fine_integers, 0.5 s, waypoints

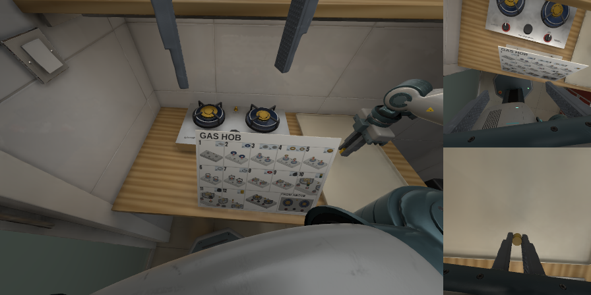R 327 -606 90, 0 -1 -100, -91 42 0, 20. L 310 -95 495, -1 -1 -100, 0 -100 1, 128. Base. Camera 124 -24 586, 58 -16 -80, -27 -96 0
32681,-60554,8972,16905,-26415,91,1981,30994,-9531,49493,31364,6,-79,12800,0,0,0

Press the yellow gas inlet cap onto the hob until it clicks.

48685,-46912,14941,23606,-20698,96,849,30974,-9512,49496,31360,5,-68,12800,-10,-9,-1
